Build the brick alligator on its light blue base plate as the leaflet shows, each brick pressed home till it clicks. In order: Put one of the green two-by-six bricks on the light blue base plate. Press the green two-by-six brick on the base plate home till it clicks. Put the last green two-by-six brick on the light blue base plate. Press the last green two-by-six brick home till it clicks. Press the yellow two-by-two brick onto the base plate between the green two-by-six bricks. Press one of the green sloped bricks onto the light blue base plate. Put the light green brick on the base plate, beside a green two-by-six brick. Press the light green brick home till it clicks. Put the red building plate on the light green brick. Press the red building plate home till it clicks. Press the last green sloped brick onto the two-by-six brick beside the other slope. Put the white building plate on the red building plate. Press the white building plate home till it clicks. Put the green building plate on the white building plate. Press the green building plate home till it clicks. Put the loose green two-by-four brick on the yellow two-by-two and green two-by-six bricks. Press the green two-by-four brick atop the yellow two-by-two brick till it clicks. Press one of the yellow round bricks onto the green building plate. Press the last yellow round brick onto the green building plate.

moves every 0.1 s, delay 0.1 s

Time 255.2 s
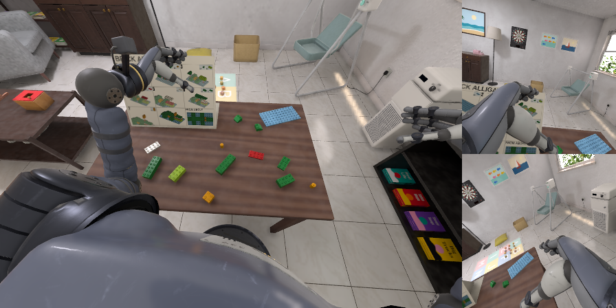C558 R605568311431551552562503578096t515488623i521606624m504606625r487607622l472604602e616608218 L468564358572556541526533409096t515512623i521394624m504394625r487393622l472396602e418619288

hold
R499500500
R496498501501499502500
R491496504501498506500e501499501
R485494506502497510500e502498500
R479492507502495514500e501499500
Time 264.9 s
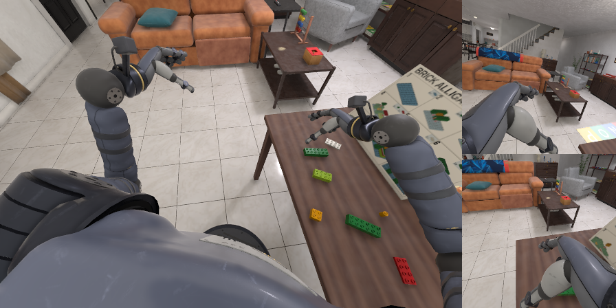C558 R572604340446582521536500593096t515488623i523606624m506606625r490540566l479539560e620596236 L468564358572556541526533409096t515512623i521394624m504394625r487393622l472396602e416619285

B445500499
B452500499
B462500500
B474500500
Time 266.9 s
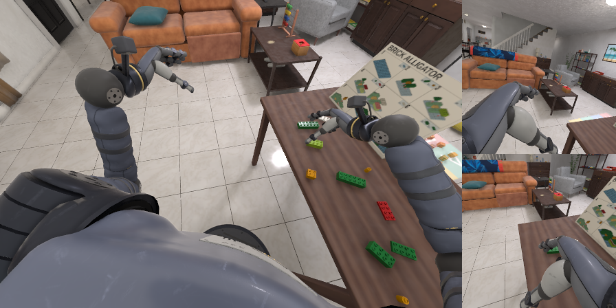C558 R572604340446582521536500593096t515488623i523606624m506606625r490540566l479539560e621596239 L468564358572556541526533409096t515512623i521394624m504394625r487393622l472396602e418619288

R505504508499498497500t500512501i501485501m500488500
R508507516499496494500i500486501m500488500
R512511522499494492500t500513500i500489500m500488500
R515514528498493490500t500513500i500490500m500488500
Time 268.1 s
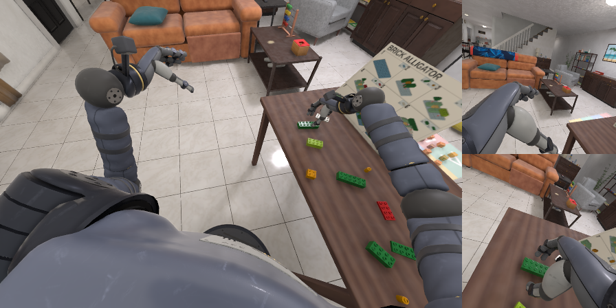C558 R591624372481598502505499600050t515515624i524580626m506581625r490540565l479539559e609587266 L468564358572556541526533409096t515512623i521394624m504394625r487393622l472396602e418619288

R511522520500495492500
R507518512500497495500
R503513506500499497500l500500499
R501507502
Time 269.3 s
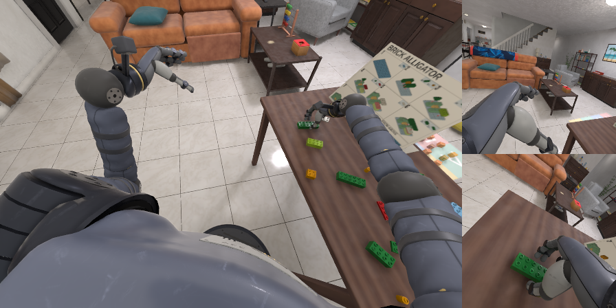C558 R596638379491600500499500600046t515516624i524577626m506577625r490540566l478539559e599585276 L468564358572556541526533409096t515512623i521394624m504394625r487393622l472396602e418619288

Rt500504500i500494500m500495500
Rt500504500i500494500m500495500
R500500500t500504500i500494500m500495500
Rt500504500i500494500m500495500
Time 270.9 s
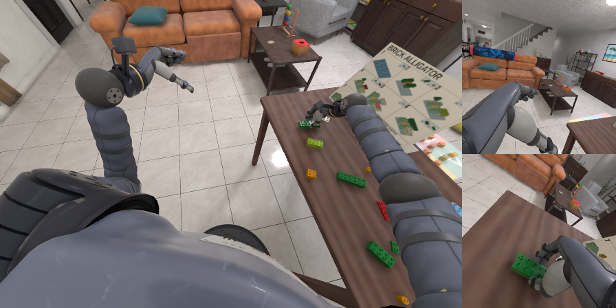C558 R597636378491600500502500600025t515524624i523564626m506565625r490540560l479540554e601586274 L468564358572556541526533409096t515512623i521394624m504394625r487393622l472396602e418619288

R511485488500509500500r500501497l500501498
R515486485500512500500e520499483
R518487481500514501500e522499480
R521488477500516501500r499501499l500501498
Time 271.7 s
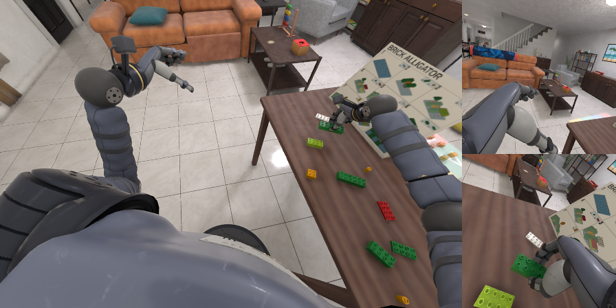C558 R612625362492600504542499591025t515524624i523564626m506565625r490542557l478542551e616586259 L468564358572556541526533409096t515512623i521394624m504394625r487393622l472396602e418618289

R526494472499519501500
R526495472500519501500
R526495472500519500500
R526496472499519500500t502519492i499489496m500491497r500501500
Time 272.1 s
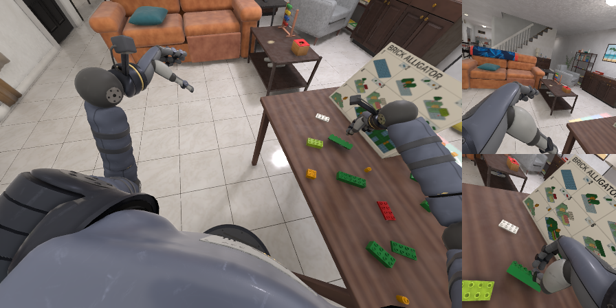C558 R624622350493600507567500575000t517545619i522553622m506553620r490542556l478542551e622587250 L468564358572556541526533409096t515512623i521394624m504394625r487393622l472396602e418618289

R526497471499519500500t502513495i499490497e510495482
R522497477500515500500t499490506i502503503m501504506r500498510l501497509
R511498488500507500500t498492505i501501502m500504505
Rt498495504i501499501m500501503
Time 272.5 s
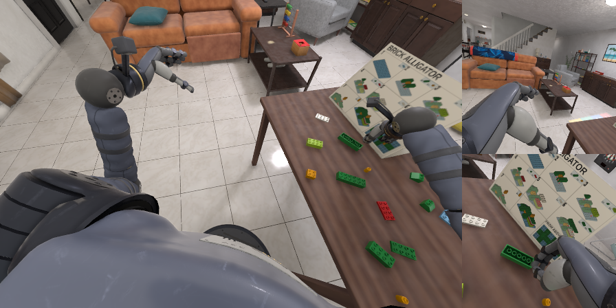C558 R634621339495600508583500556000t516540623i524555625m506554624r490540563l479539557e626586242 L468564358572556541526533409096t515512623i521394624m504394625r487393622l472396602e418619289

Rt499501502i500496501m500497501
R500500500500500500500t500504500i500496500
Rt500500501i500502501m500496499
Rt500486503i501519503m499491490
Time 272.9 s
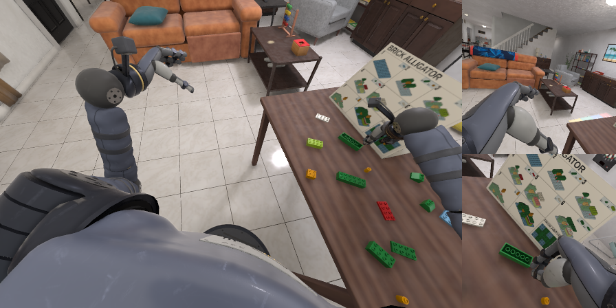C558 R634621339495600508583500556000t515540624i524551626m506552625r490540566l479539560e626586241 L468564358572556541526533409096t515512623i521394624m504394625r487393622l472396602e418619288

Rt499469503i499534503m498486472
Rt501464500i493544498m499492458
Rt501463496i493534496m501501462
Rt501474495i495522495
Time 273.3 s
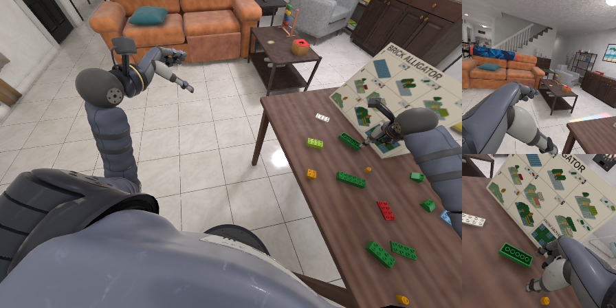C558 R634621339495600508583500556049t515503627i519597627m505540583r490540566l479539560e626586241 L468564358572556541526533409096t515512623i521394624m504394625r487393622l472396602e418619288

Ri496509497
Rm500502498
Rm500501499
hold
hold
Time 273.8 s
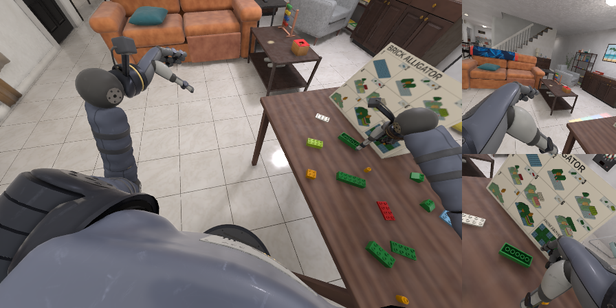C558 R634621339495600508583500556070t515488623i515604624m506544575r490540566l479539560e626586241 L468564358572556541526533409096t515512623i521394624m504394625r487393622l472396602e418619288

R500496501499500499500t500510501i500495501
R500493502498500499500t500517501i500488501
R500493505496500497500t500516501i500488500
R500496509493499495500t500513500i500493499
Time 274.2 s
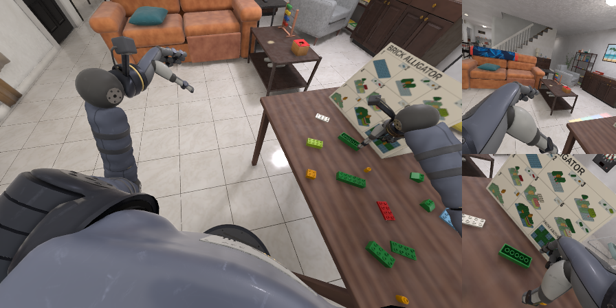C558 R635619340497600505583500556050t516503624i515592626m506544575r490540566l479539560e626585244 L468564358572556541526533409096t515512623i521394624m504394625r487393622l472396602e418619288

R500500512490499493500i500492499
R500503514489499492500t500507500i500495500
R500505515488499492500t500505500i500494500
R501507514488499492500i500494500
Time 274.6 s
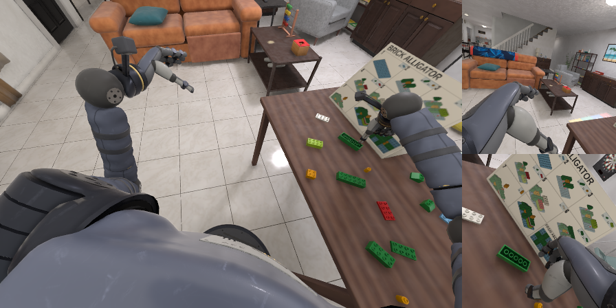C558 R635620345508599488582500557037t516512624i515585625m506544575r490540566l479539560e620582256 L468564358572556541526533409096t515512623i521394624m504394625r487393622l472396602e418619288

R501510514488499491500t500505500i500493500m500500499
R500512514488499491500t500501500i500497500
R500513514489499491500t500506500i500493500r500500499l500500499
R500514514489499492500t500499500i500501500r500500501l500501500
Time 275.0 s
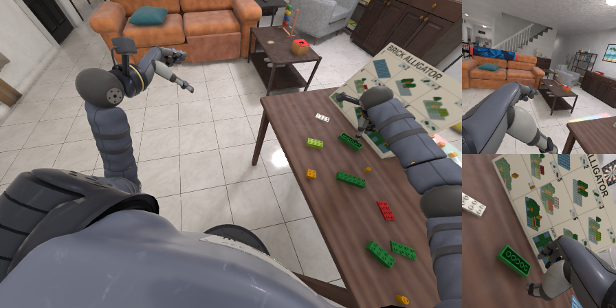C558 R636625351521593471581500558031t515515624i515578625m506544574r490540566l479539559e611580269 L468564358572556541526533409096t515512623i521394624m504394625r487393622l472396602e418619288

R500516512490499493500m500500501r500500501l500500501
R500516510492499494500r500500501l500500501
R501514506495499496500
R500510502498499498500
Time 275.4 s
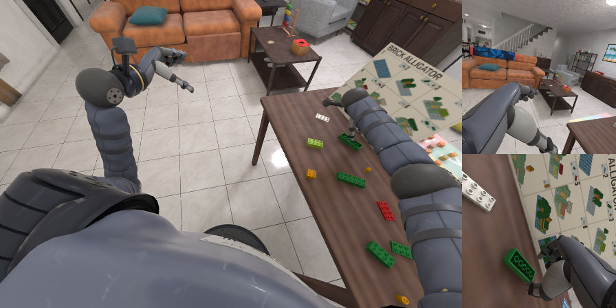C558 R636631354528587460580501559032t515514624i515580625m506544575r490540567l479539560e602579277 L468564358572556541526533409096t515512623i521394624m504394625r487393622l472396602e418619288

R500506500
hold
hold
hold
R501506500
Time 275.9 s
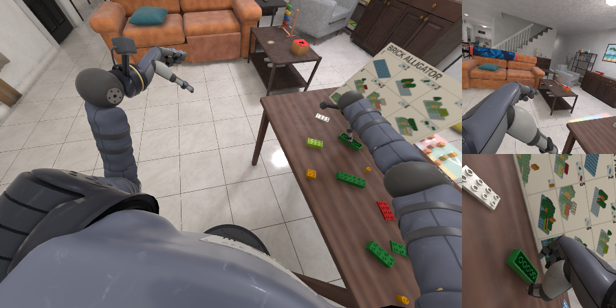C558 R636633355530587460580500560033t515514624i515580625m506544575r490540567l479539560e600579279 L468564358572556541526533409096t515512623i521394624m504394625r487393622l472396602e418619288

R501512500
R500514500
R500513500
R500510500
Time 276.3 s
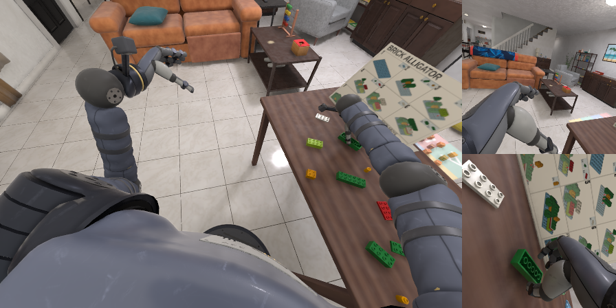C558 R636637355530587460580500560033t515514624i515580625m506544575r490540567l479539560e597581280 L468564358572556541526533409096t515512623i521394624m504394625r487393622l472396602e418619288

R500507500
R500504500
hold
hold
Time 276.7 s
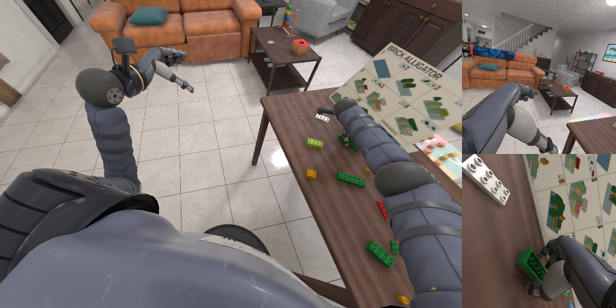C558 R637640355530587460580500560033t515514624i515580625m506544575r490540567l479539560e596581280 L468564358572556541526533409096t515512623i521394624m504394625r487393622l472396602e418619288

hold
Rt500506500i500495500
hold
Ri500495500
Rt500504500i500495500
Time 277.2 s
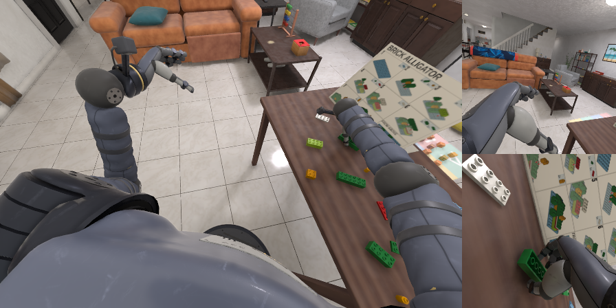C558 R637640355530587460580500560025t515519624i515575625m506544575r490540567l479539560e596581280 L468564358572556541526533409096t515512623i521394624m504394625r487393622l472396602e418619288

Rt500503500i500495500
Rt500503500i500495500
Rt500504500i500495500
Ri499495500
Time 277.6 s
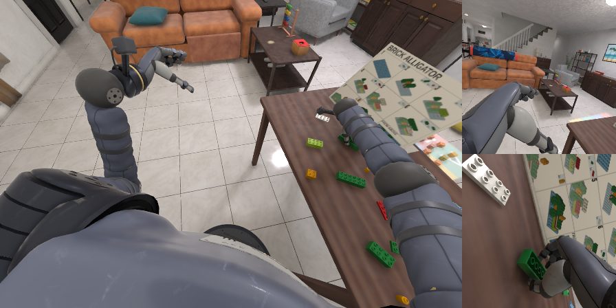C558 R637640355530587460580500560019t516523624i516570625m506544575r490540567l479539560e596582280 L468564358572556541526533409096t515512623i521394624m504394625r487393622l472396602e418619288

Rt499504500i499495500
Rt499500500i500499500
Rt501512497i502488496m500500498r500500498l500500498
Rt502524493i504477492m500500497r500500497l501500497
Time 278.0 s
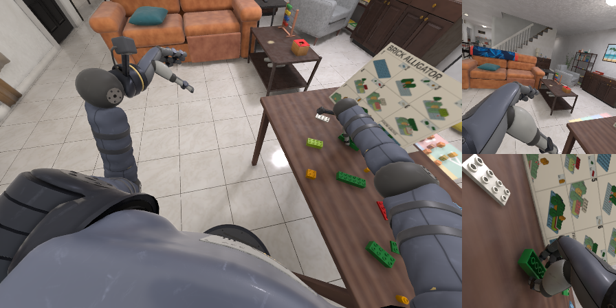C558 R637640355530587460580500560016t515524624i515567625m506544574r490540566l479539560e596581280 L468564358572556541526533409096t515512623i521394624m504394625r487393622l472396602e418619288

Rt504532488i505470487m500500497
Rm500500497r500500497l501501497
Ri505470488m500500497r500500497
Rt503531489m500500497l500500498
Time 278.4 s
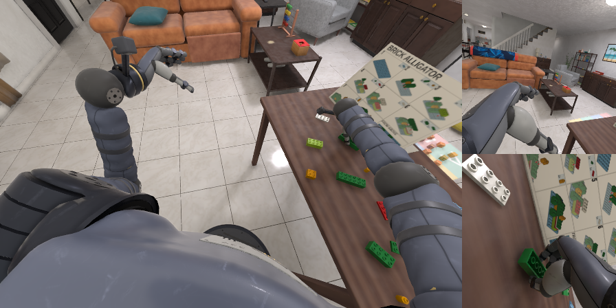C558 R637640355530587460580500560014t516526624i515566625m506544571r490540563l479540556e596581280 L468564358572556541526533409096t515512623i521394624m504394625r487393622l472396602e418619288

Rm500500497r500500497l500500498
hold
Rm500500497r500501497l500501498
hold
Rm500500497r500501497l500501498
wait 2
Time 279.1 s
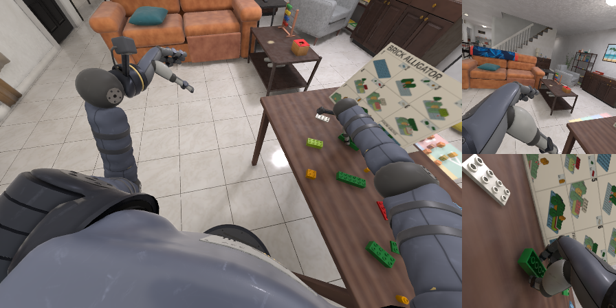C558 R637640355530587460580500560014t516526624i515566625m506544564r490541557l478541552e596581280 L468564358572556541526533409096t515512623i521394624m504394625r487393622l472396602e418619288

Rt502531488m500501498r499501499l500501499
R500498500
R500494500
R500490500
R500488499
